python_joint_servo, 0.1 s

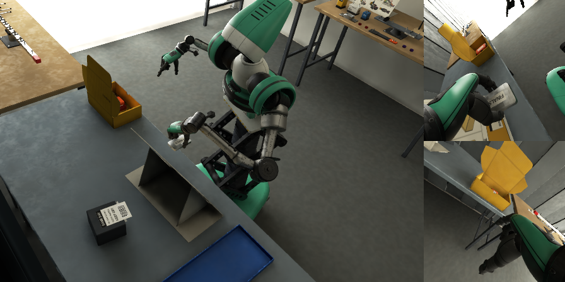R joints -39 14 65 134 82 -72 -39, 253 -454 874, 19 4 -98, 97 17 20, 72, tips 15 -12 123, 15 105 123, 6 43 74, -10 41 66, -21 39 59. L joints 43 46 -31 122 78 -83 -20, 420 106 930, -1 1 -100, -30 95 1, 49, tips 13 -14 124, 23 -78 125, 6 -79 125, -10 -43 56, -22 -42 51. Torso joints 229. Base. Camera 922 1121 2059, -39 -60 -70, -89 44 12
right.servo_j([-0.688, 0.244, 1.140, 2.342, 1.428, -1.252, -0.679])
right.gripper.move(0.072)
right.move_thumb(0.015, -0.012, 0.123)
right.move_index(0.015, 0.105, 0.123)
right.move_middle(0.006, 0.043, 0.074)
right.move_ring(-0.010, 0.041, 0.066)
right.move_little(-0.021, 0.039, 0.059)
left.servo_j([0.758, 0.807, -0.546, 2.127, 1.358, -1.451, -0.343])
left.gripper.move(0.049)
left.move_thumb(0.013, -0.014, 0.124)
left.move_index(0.023, -0.078, 0.125)
left.move_middle(0.006, -0.079, 0.125)
left.move_ring(-0.010, -0.043, 0.056)
left.move_little(-0.022, -0.042, 0.051)
torso.move(0.229)
base.move(0.000, 0.000, 0.000)

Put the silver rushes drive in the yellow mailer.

right.servo_j([-0.689, 0.241, 1.141, 2.345, 1.430, -1.252, -0.680])
right.move_little(-0.021, 0.039, 0.060)
left.servo_j([0.815, 0.720, -0.612, 2.089, 1.303, -1.456, -0.315])
left.gripper.move(0.034)
left.move_thumb(0.018, -0.057, 0.110)
left.move_index(0.021, -0.056, 0.120)
left.move_middle(0.005, -0.056, 0.118)
left.move_little(-0.021, -0.041, 0.051)
